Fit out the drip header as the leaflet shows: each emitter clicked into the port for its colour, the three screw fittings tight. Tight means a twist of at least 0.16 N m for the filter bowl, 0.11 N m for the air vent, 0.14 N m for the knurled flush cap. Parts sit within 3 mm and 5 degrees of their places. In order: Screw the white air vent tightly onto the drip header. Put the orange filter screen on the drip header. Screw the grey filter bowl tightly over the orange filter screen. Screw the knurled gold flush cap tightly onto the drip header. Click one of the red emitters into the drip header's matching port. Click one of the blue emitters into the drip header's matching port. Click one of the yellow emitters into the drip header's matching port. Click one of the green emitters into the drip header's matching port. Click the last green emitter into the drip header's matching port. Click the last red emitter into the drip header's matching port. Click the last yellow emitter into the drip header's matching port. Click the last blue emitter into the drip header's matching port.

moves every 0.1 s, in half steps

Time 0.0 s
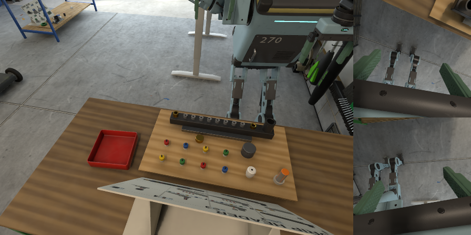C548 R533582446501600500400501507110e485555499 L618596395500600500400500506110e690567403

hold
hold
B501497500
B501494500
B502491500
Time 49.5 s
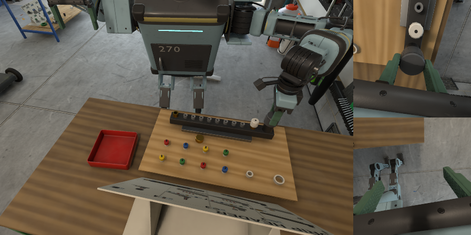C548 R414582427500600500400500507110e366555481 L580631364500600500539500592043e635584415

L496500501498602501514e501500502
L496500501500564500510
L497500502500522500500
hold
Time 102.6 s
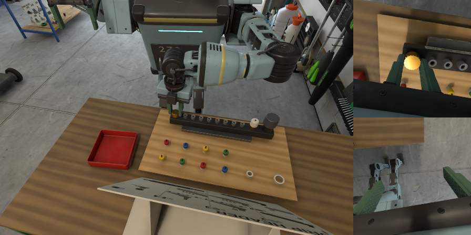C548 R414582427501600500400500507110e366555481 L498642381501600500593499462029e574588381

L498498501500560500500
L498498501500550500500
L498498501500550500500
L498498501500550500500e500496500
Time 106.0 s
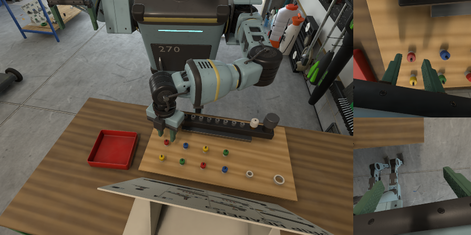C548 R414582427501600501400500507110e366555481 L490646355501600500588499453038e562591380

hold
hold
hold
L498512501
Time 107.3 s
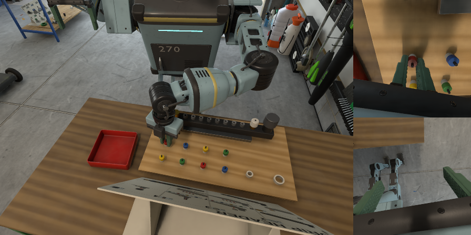C548 R414582427501600500400501507110e366555481 L490653354501600500589499454016e561594381

L500488500
L506474501
L524470504500492500500e529476498
L549470510500478500500
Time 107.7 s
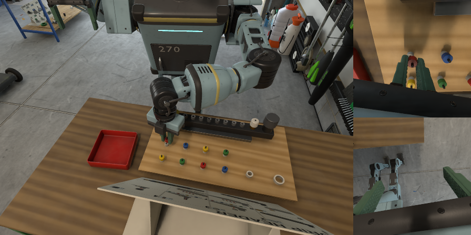C548 R414582427501600500400501507110e366555481 L492648355500600500590499456016e564592380

L581470516501452502500
L602468519501426502500
L610472521503410500500e608482517
L606476521502404499500e600480524
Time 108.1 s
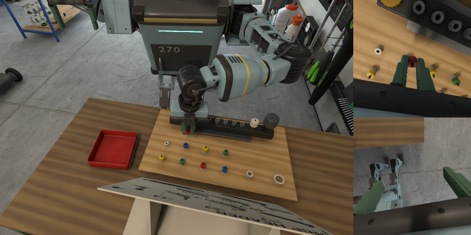C548 R414582427501600500400501507110e366555481 L512642359500600500600500505016e585588382

L603478521502400499500e593486528
L603482521502398499500e594490536
L604482520502400499500e595492543
L610484521500402500500e595490553
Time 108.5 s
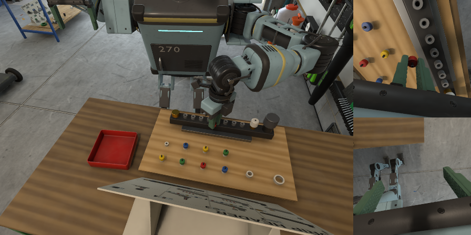C548 R414582427501600500400501507110e366555481 L535637363500600499569500572016e606585390

L608488522501412502500
L602490519503430500500
L578502515502456499500
L549508510499480498500
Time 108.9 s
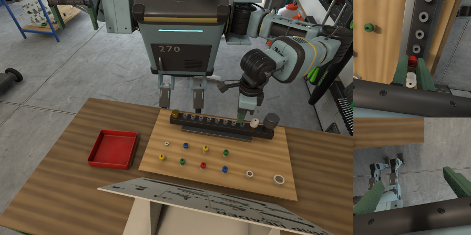C548 R414582428501600500400501507110e366555481 L556636368500600500523500597016e624585403

L522508506502494499500
L506502501
hold
hold
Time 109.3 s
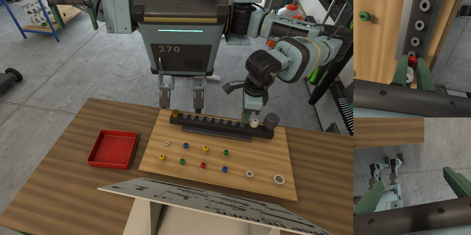C548 R414582427501600500400501507110e366555481 L559637368500600500521500598016e626586404

hold
L502504499
L503508498
L503510498
L500510497
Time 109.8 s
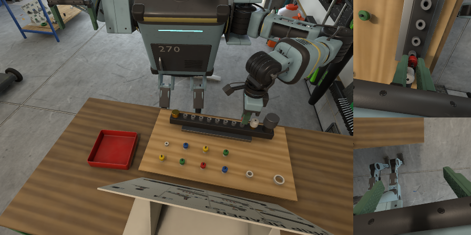C548 R414582427501600500400501507110e366555481 L559638368500600500521500598016e626587405

L499510498
L500508500
L500508500498500501500
L500510500
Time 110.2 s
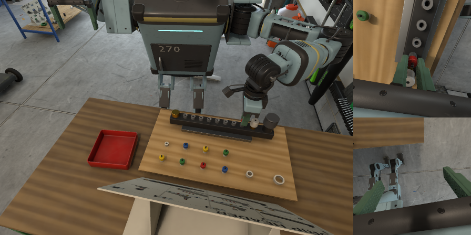C548 R414582427501600500400501507110e366555481 L559640368500600500521500598016e626587405

L500510500
L500510500
L500508500
L500506500
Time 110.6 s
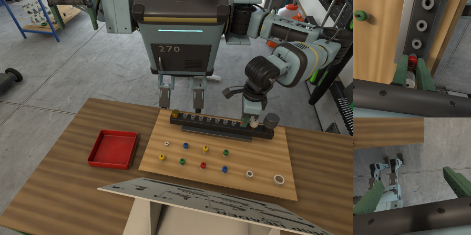C548 R414582428501600500400501507110e366555481 L559642368500600500521500598016e626588405

L500506500
L500500500
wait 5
L499498498
hold
hold
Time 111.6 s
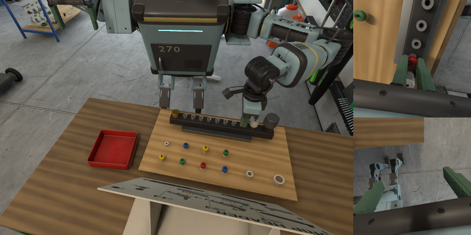C548 R414582427501600500400501507110e366555481 L559642368500600500521500598016e626588405

L499496498500500500522
hold
hold
hold
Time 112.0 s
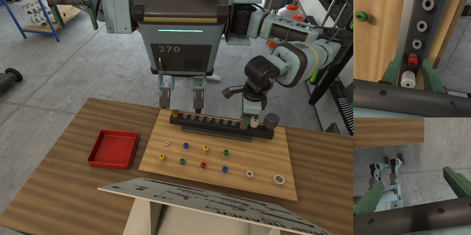C548 R414582427501600500400501507110e366555481 L559641368500600500521500598038e626588404

L501494502
L501478502
L499466496
L493460485
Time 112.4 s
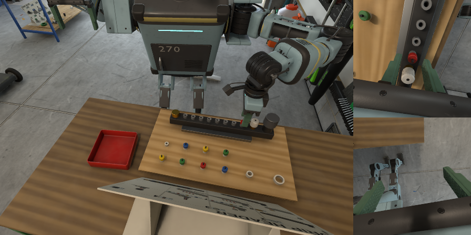C548 R414582428501600500400501507110e366555481 L559637368500600500521500598038e626587404

L481468466
L470488442
L461506424
L455518416e435500452
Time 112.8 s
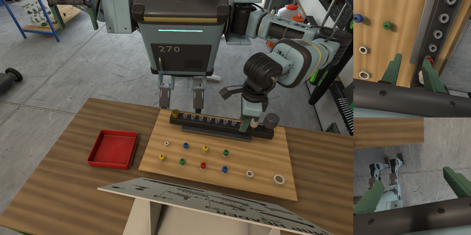C548 R414582428500600500400500507110e366555481 L553633356500600501521499598038e617585397

L453526415497500500500
L456530415
L459536418
L460538422
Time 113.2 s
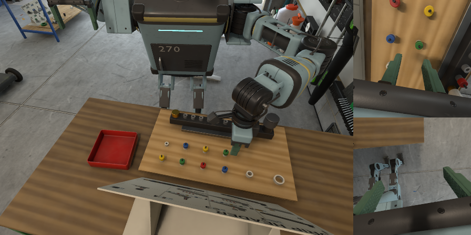C548 R414582428500600500400500507110e366555481 L543639338500600500521500598038e601588388

L466538437
L478532456
L489522476
L497510490
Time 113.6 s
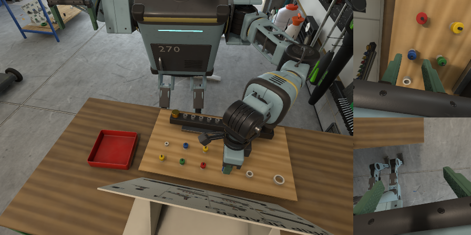C548 R414582427500600500400500507110e366555481 L538646328500600500520500598038e590591384

hold
hold
hold
L500514503
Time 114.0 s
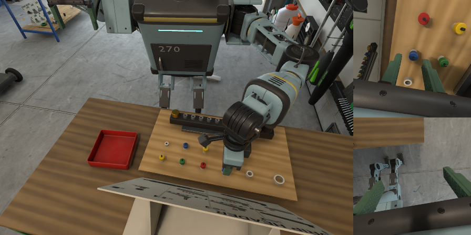C548 R414582427501600500400501507110e366555481 L538647327500600500521500598038e590591384

L500528503e500506500
L501532502
L500524500500500500500
L500514500
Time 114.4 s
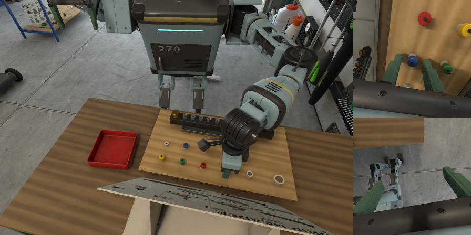C548 R414582427501600500400501507110e366555481 L538653328500600500520500598038e590593384

hold
L500500500
L500500500500500500462
hold
hold
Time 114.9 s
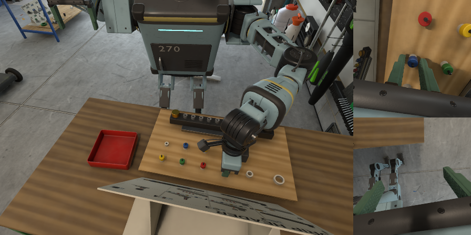C548 R414582427501600500400501507110e366555481 L538653328500600500520500598019e590594384

hold
L500498500
L500486500
L501474504
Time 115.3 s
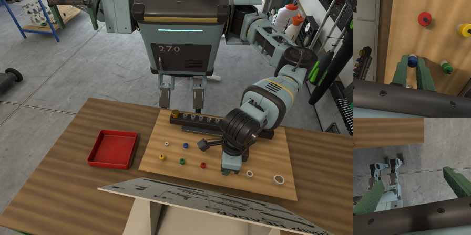C548 R414582427501600500400501507110e366555481 L538652328500600500521500598017e590593384

L507468522
L516466546
L524464570
L529464589e572478530
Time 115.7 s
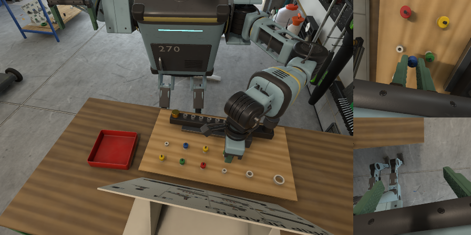C548 R414582427501600500400501507110e366555481 L541644337500600499521501598017e599590387

L532466597
L531470598
L531474595503500500500
L532480592
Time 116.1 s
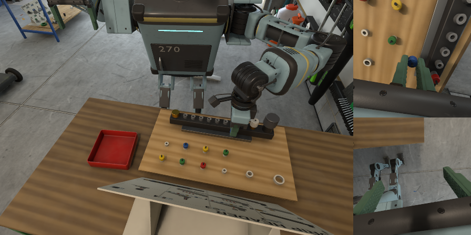C548 R414582427501600500400501507110e366555481 L548638358500600499521501598017e615587395

L523492571e543494532
L514502547e527492522
L507504525e514496512
Le505504503
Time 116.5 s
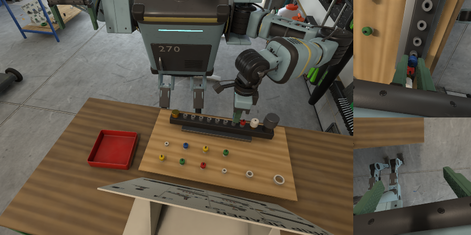C548 R414582428501600500400501507110e366555481 L551637369500600499521500598017e621586400

hold
hold
hold
L502504499
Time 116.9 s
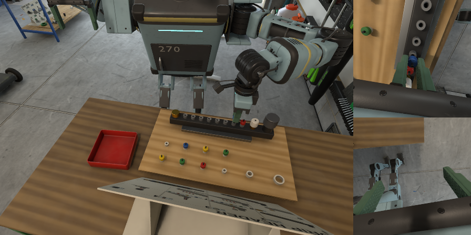C548 R414582427501600500400501507110e366555481 L551637369500600500521500598017e621586400

L503510500
L501512502
L500510500
L500510500
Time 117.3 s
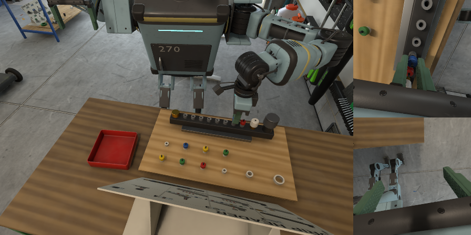C548 R414582427501600500400501507110e366555481 L552639369500600500521500598017e621587400

L500512500
L500512500
L500512500
L500508500
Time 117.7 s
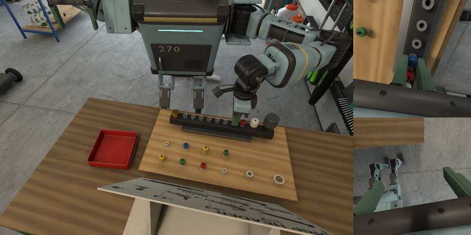C548 R414582427501600500400501507110e366555481 L552641369500600500521500598017e622588400

L500500500
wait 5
L500498500
L500496500
hold
hold
L500500500
hold
hold
hold
L500500500500500500521
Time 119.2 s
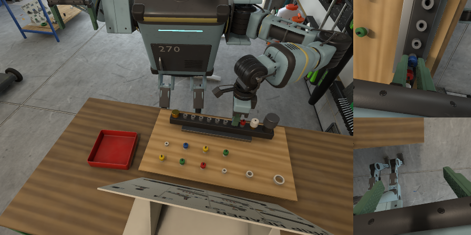C548 R414582427501600500400501507110e366555481 L552642369500600500521500598017e622589400

hold
hold
hold
L500494500
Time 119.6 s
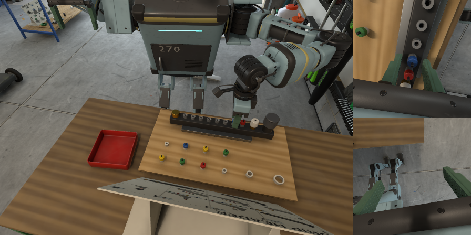C548 R414582427501600500400501507110e366555481 L552642369500600500521500598038e622589400

L500476500
L498462497
L488458491
L474470480
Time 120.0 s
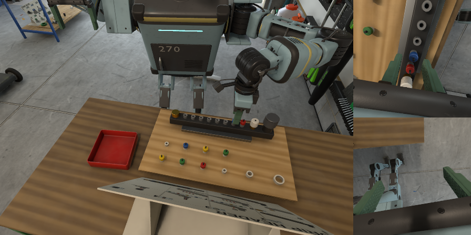C548 R414582428501600500400501507110e366555481 L551635369500600500521500598038e620586400

L452490461
L435512447
L428528440e426506454
L426538441e421510458
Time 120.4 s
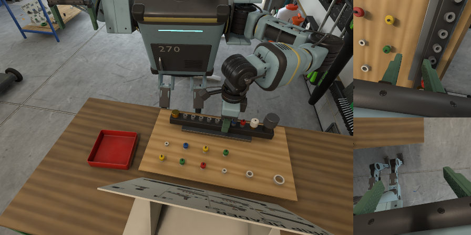C548 R414582427500600500400500507110e366555481 L538636358500600500521500598038e607586390

L431544445e423518464
L440546453e432522472
L458540466
L477528480
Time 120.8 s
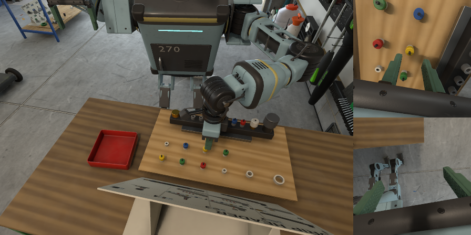C548 R414582427501600501400500507110e366555481 L525645348500600500521500598038e592590384

hold
hold
L500500500
hold
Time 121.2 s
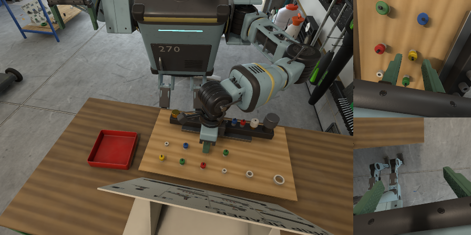C548 R414582428501600500400501507110e366555481 L524647347500600500521500598038e591591384

L500506500
L503518500
L503528500
L501528502
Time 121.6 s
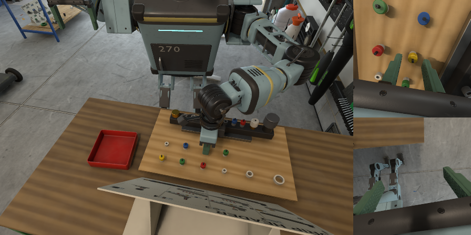C548 R414582427501600500400501507110e366555481 L525650347500600500521500598038e591593384

L500520500
L500510500
hold
L500500500500500500462
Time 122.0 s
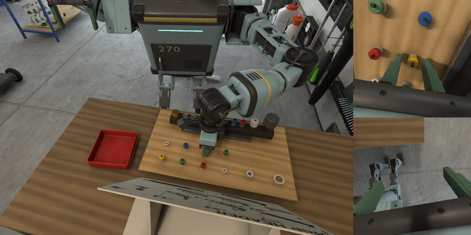C548 R414582427501600500400501507110e366555481 L525653347500600500521500598038e591594384

hold
hold
hold
hold
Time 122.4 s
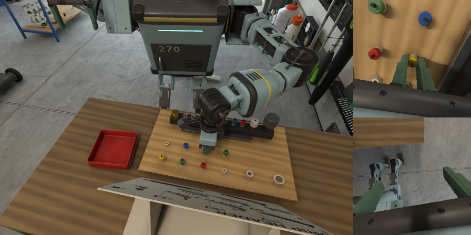C548 R414582427501600500400501507110e366555481 L525653347500600500520500598017e591594384

L500490500
L501476502
L511466514
L526462530
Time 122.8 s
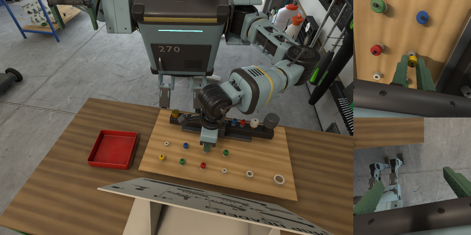C548 R414582427501600500400501507110e366555481 L525648348500600500520500598017e593592384

L542458551e557474521
L556456565e569472530
L561460572e574480536
L560466573e572488540
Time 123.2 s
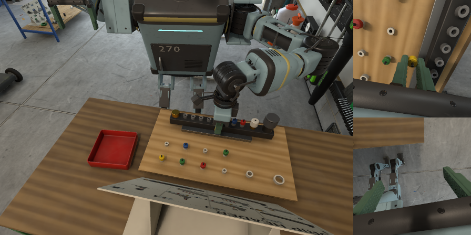C548 R414582427501600500400501507110e366555481 L536639361500600499520501598017e607587391

L548480559e554492534
L534494540e534494524
L519502521
hold
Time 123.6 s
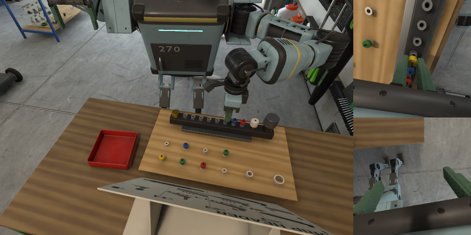C548 R414582428501600500400501507110e366555481 L544637371500600499521501598017e616586396

hold
hold
L498502501
L500504503
